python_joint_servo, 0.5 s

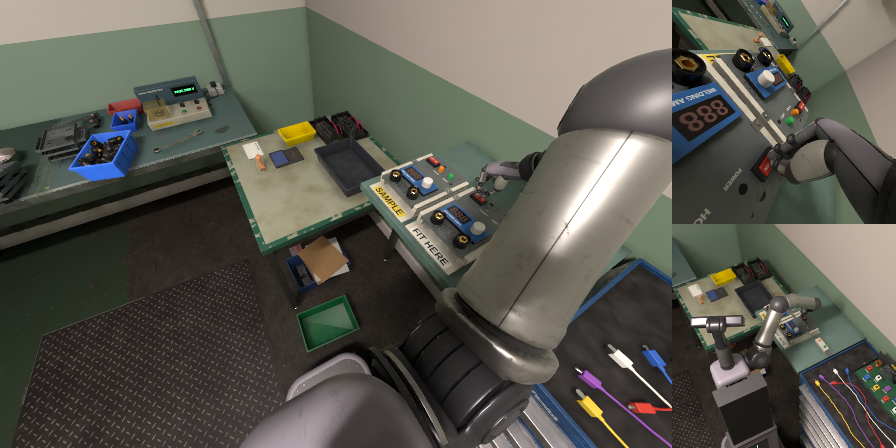R joints 155 34 -67 89 60 -56 -111, 321 -564 69, 1 0 -100, 100 6 1, 0, tips 12 34 103, 20 40 105, 5 42 103, -9 35 49. Torso joints 800. Base. Head -26 54. Camera 116 -34 503, 53 -26 -81, -44 -90 0
arm.servo_j([2.706, 0.596, -1.167, 1.549, 1.052, -0.980, -1.936])
arm.gripper.move(0.000)
arm.move_thumb(0.012, 0.034, 0.103)
arm.move_index(0.020, 0.040, 0.105)
arm.move_middle(0.005, 0.042, 0.103)
arm.move_ring(-0.009, 0.035, 0.049)
torso.move(0.800)
base.move(0.000, 0.000, 0.000)
head.move(-0.452, 0.944)

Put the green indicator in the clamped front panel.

arm.servo_j([2.723, 0.568, -1.263, 1.519, 1.021, -1.144, -1.995])
arm.gripper.move(0.026)
arm.move_thumb(0.012, 0.019, 0.104)
arm.move_index(0.021, 0.059, 0.106)
arm.move_middle(0.005, 0.059, 0.105)
arm.move_ring(-0.009, 0.034, 0.054)
torso.move(0.801)
base.move(0.000, 0.000, -0.001)
